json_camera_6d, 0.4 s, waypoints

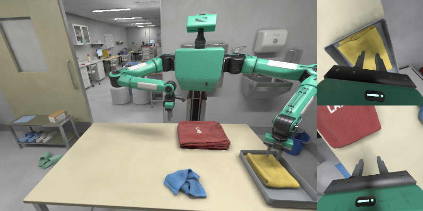R 78 78 967, 4 91 42, -27 41 -87, 41. L 619 276 785, 4 91 40, 78 22 -58, 32. Base. Camera 679, -4 -91 -42
{"right": {"position": [0.078, 0.078, 0.967], "rotation": [0.961, 0.078, -0.264, -0.272, 0.412, -0.870], "gripper": 0.041}, "left": {"position": [0.619, 0.276, 0.785], "rotation": [0.622, -0.338, 0.706, 0.782, 0.221, -0.583], "gripper": 0.032}, "base": [0.000, 0.000, 0.000]}

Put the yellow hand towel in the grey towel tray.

{"right": {"position": [0.078, 0.078, 0.967], "rotation": [0.961, 0.077, -0.265, -0.272, 0.411, -0.870], "gripper": 0.041}, "left": {"position": [0.628, 0.275, 0.794], "rotation": [0.808, -0.261, 0.528, 0.588, 0.296, -0.753], "gripper": 0.027}, "base": [0.000, 0.000, 0.000]}
